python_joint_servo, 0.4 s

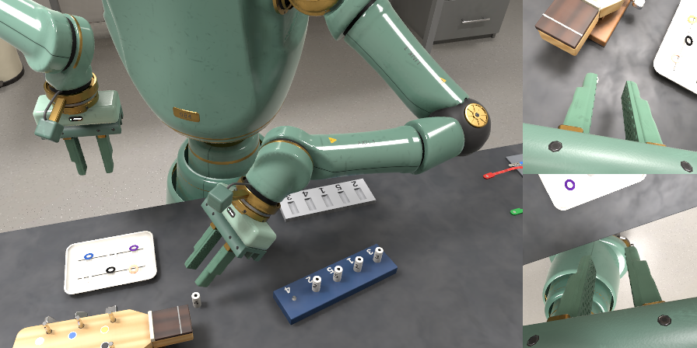R joints 122 13 -110 109 -100 82 -143, 421 -11 134, 1 0 -100, 49 -87 0, 30. L joints 33 59 -38 129 64 -65 36, 489 200 56, 55 -42 -72, -60 -80 0, 26. Torso joints 243. Camera 864 448 663, -68 -27 -69, -37 93 0
right.servo_j([2.127, 0.221, -1.925, 1.897, -1.742, 1.436, -2.490])
right.gripper.move(0.030)
left.servo_j([0.575, 1.029, -0.672, 2.243, 1.117, -1.132, 0.629])
left.gripper.move(0.026)
torso.move(0.243)

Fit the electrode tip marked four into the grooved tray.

left.servo_j([0.579, 0.984, -0.660, 2.232, 1.038, -1.214, 0.784])
